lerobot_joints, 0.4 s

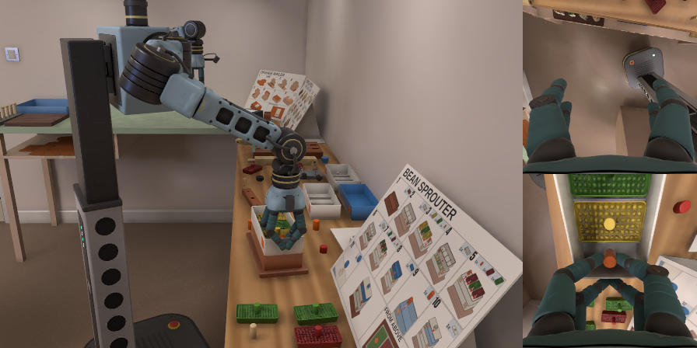R joints 88 122 -118 106 83 -62 4, 197 -577 86, 0 0 -100, 95 -32 0, 12, tips 19 -14 131, 19 15 131, -19 5 130, -19 -6 130. L joints 34 80 -19 133 94 -107 118, 342 308 302, 0 0 -100, -34 -94 0, 112, tips 19 66 131, 19 -66 131, -19 -66 131, -19 66 131. Torso joints 824. Base. Camera -278 -1313 543, 46 82 -32, 87 -49 1
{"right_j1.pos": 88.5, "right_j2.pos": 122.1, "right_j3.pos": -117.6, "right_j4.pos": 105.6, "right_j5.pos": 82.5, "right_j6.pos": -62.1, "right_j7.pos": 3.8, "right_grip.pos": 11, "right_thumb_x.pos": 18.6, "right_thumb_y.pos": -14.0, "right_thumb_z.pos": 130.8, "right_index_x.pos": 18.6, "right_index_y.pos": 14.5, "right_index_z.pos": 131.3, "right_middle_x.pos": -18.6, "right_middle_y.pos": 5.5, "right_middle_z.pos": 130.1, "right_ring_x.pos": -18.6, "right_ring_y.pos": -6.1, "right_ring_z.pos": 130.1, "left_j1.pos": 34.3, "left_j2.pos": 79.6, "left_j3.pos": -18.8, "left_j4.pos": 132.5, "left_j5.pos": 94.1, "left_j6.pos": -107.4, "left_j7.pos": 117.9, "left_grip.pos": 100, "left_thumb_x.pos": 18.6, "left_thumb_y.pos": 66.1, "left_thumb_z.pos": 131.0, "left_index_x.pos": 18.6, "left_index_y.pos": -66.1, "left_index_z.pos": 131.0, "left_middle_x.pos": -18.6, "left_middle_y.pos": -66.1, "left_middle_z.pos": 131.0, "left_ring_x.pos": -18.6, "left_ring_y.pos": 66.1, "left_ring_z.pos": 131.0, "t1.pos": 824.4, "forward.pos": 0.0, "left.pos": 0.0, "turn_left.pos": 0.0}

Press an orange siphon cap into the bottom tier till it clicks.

{"right_j1.pos": 88.6, "right_j2.pos": 121.0, "right_j3.pos": -119.4, "right_j4.pos": 104.3, "right_j5.pos": 82.6, "right_j6.pos": -60.4, "right_j7.pos": 3.7, "right_grip.pos": 0, "right_thumb_x.pos": 18.6, "right_thumb_y.pos": -0.4, "right_thumb_z.pos": 124.8, "right_index_x.pos": 18.6, "right_index_y.pos": -7.5, "right_index_z.pos": 121.3, "right_middle_x.pos": -18.6, "right_middle_y.pos": -12.0, "right_middle_z.pos": 120.1, "right_ring_x.pos": -18.6, "right_ring_y.pos": 11.4, "right_ring_z.pos": 120.1, "left_j1.pos": 34.5, "left_j2.pos": 79.2, "left_j3.pos": -19.0, "left_j4.pos": 132.5, "left_j5.pos": 93.9, "left_j6.pos": -107.8, "left_j7.pos": 118.1, "left_grip.pos": 100, "left_thumb_x.pos": 18.6, "left_thumb_y.pos": 66.1, "left_thumb_z.pos": 131.0, "left_index_x.pos": 18.6, "left_index_y.pos": -66.2, "left_index_z.pos": 131.0, "left_middle_x.pos": -18.6, "left_middle_y.pos": -66.2, "left_middle_z.pos": 131.0, "left_ring_x.pos": -18.6, "left_ring_y.pos": 66.1, "left_ring_z.pos": 131.0, "t1.pos": 824.3, "forward.pos": 0.0, "left.pos": -0.1, "turn_left.pos": 0.0}
